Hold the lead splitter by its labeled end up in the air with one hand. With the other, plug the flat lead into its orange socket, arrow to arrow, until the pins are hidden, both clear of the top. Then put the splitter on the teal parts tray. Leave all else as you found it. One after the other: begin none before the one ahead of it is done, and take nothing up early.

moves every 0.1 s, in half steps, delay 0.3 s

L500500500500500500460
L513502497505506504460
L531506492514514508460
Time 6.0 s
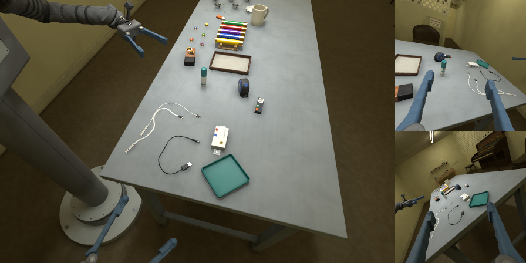C554 R477623274552517584576536446124e362593214 L459624442578522442442490419124e326610495

L551508489525520513500
L561508490531524517460e616438545
L566506494534526518460e624452531
L568506496534528518460
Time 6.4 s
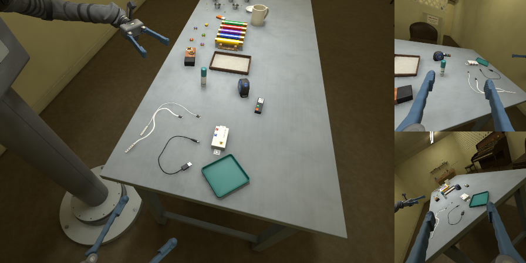C554 R477623274552517584576536446124e362593214 L464625441573528438437493422095e334605499

L568504494534528520500
L571504493536528521500
L577504493540530522500
L586506491543534523500
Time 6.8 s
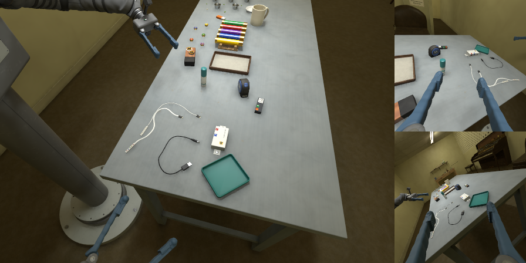C554 R477623274552517584576536446124e362593214 L475627440559547435426499433084e355600502

L592506491545536523500
L593506487547538524500
L589508488546536521500
L579508487544532521500
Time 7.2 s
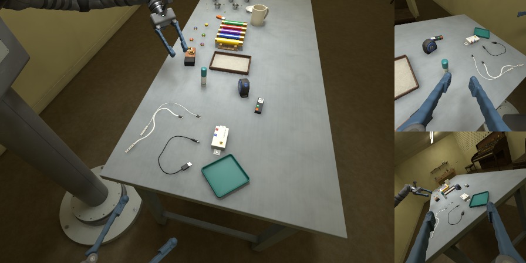C554 R477623274552517584576536446124e362593214 L488628438540568438415502448044e382598495

L568512488539528517500
L556516487531522515500
L544524485522514510500
L534528483
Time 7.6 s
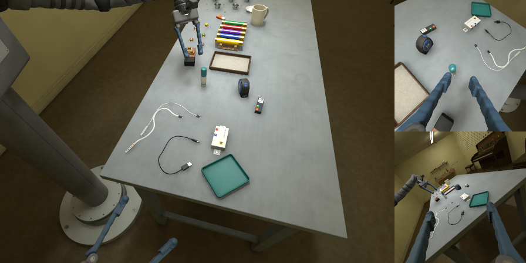C554 R477623274552517584576536446124e362593214 L502630436519585451406501467044e408590480

L522524488
hold
L505504497501500498500
hold
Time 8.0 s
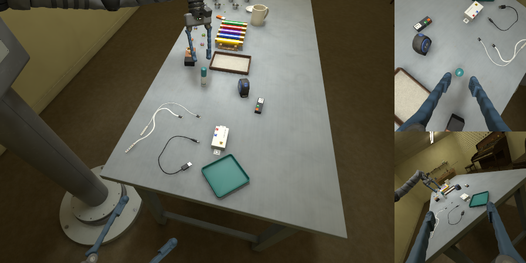C554 R477623274552517584576536446124e362593214 L508634434511590458404499473044e418586469

hold
hold
L500516494
L501528488
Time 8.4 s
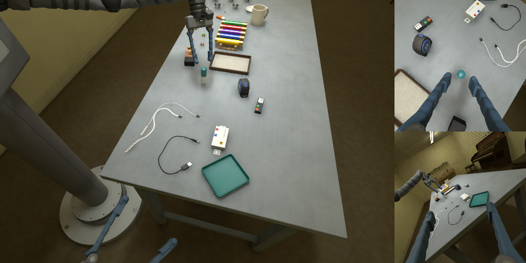C554 R477623274552517584576536446124e362593214 L509634434512590458404500473044e419587469

L503538482
L505536483
L504532485
L501528488
L501524488
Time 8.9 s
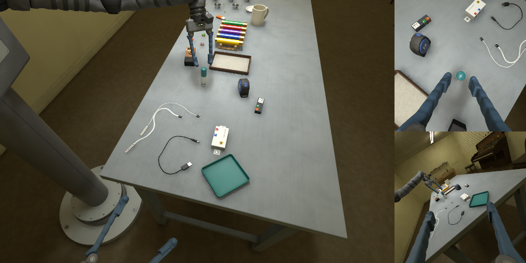C554 R477623274552517584576536446124e362593214 L509639432512590458404500473044e419589467

L501520490
hold
L501506496
hold
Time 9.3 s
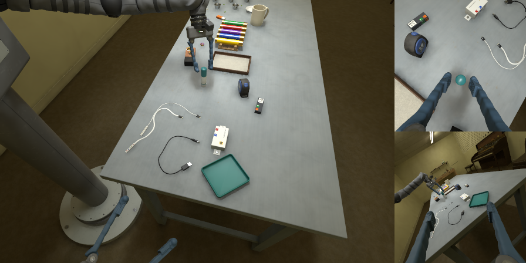C554 R477623274552517584576536446124e362593214 L509643429512590458404500473044e419591466

hold
hold
L500500500500500500460
L500500500500500500460
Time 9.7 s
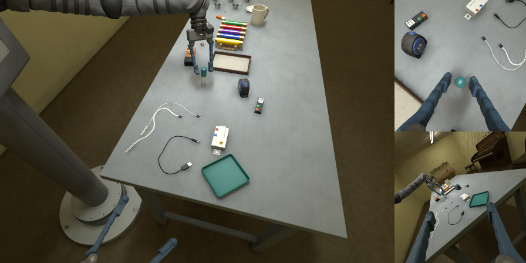C554 R477623274552517584576536446124e362593214 L510645429512590458404500473044e419591465

L499500502500500500460
L499500502500500500460
L500500500500500500476
hold
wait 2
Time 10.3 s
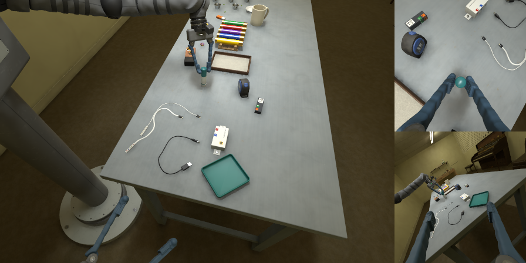C554 R477623274552517584576536446124e362593214 L509645429512590458404500473023e419591465

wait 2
L504486493
L511474482
L523464469496494493500
L537466458492484485500
L555470447487474473500
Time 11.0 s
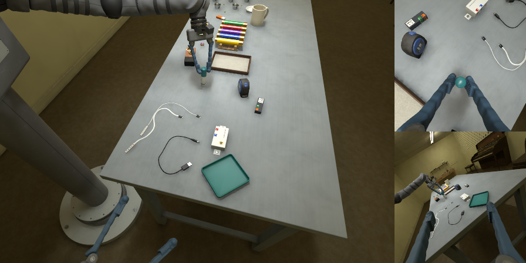C554 R477623274552517584576536446124e362593214 L510644428512590458404500473023e420591465

L569474439485466467500
L586478431480460459500
L598482426478456454500
L609488425475454449500
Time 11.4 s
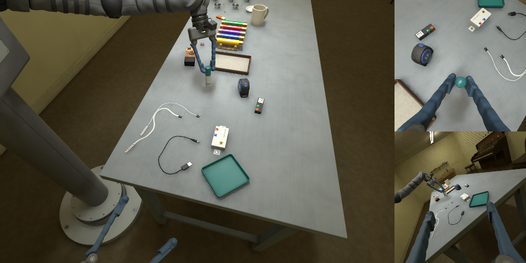C554 R477623274552517584576536446124e362593214 L516638421524586456407507464023e419592464

L612492428475452449500
L612498436477452450500
L609502444479454450500e500568411
L600506454480460455500e500568390
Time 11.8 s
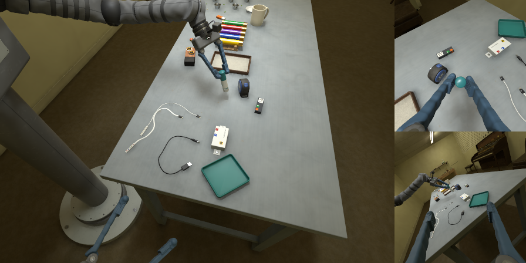C554 R477623274552517584576536446124e362593214 L533636409554572456422522441023e418601459

L589510463482464460500e501560378
L577514476486470469500e508536384
L569520484490476476500e519508397
L561524490
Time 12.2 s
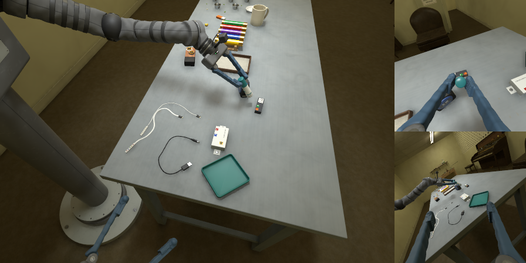C554 R477623274552517584576536446124e362593214 L551636400580549464446531422023e419610443

L551524498
L535516502
hold
hold
